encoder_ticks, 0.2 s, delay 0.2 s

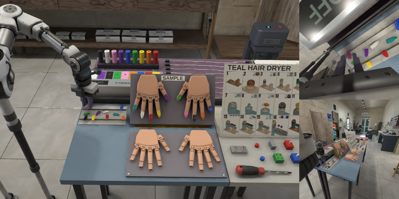R joints -109 105 99 140 -93 -73 -102, 477 201 895, -1 0 -100, 95 -30 -1, 22. Torso joints 654. Base. Camera 823 -661 1665, -6 77 -64, 100 9 2
812,3243,3173,3643,986,1216,887,22,654,0,0,2048

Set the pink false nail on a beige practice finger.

815,3236,3189,3644,1007,1222,882,22,654,0,0,2048
